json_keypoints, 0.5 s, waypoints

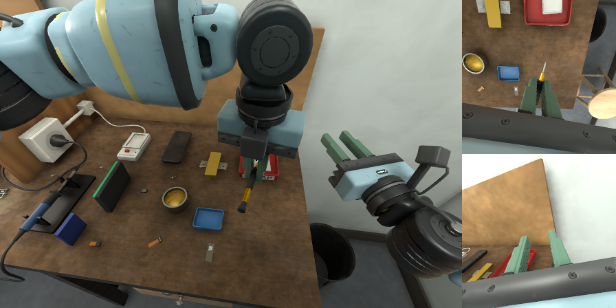R 567 -157 146, 94 35 1, 35 -94 -1, 32. L 466 1 140, 1 0 -100, -19 -98 0, 10. Base. Head 8 45. Camera 236 11 410, 70 10 -71, 14 -99 0
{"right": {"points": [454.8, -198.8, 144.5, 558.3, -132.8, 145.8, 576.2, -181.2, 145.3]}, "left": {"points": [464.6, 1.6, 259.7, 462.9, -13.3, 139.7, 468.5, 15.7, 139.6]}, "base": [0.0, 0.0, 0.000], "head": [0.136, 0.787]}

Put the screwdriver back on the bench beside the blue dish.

{"right": {"points": [454.9, -198.7, 144.3, 558.5, -132.9, 145.7, 576.4, -181.3, 145.2]}, "left": {"points": [443.5, 6.7, 166.0, 440.6, -2.3, 46.0, 446.6, 16.8, 46.1]}}
